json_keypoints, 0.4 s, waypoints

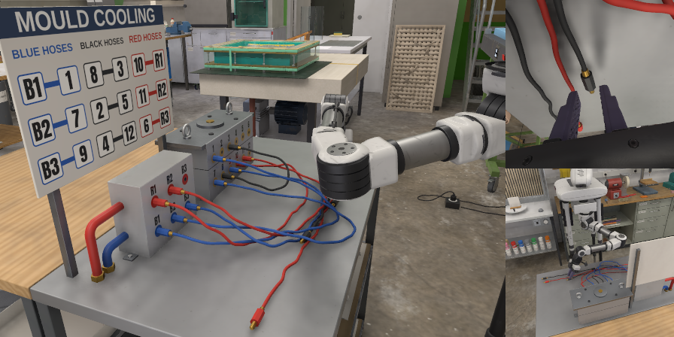R 637 -244 40, 10 -48 -87, 98 20 0, 26. Base. Camera 424 891 489, 35 -85 -38, -93 -38 -2
{"arm": {"points": [625.0, -186.4, 144.8, 614.6, -248.2, 39.9, 659.5, -239.0, 40.1]}, "base": [0.0, 0.0, 0.000]}

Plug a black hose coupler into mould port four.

{"arm": {"points": [624.8, -186.5, 120.4, 614.6, -248.3, 15.5, 659.4, -239.1, 15.7]}}
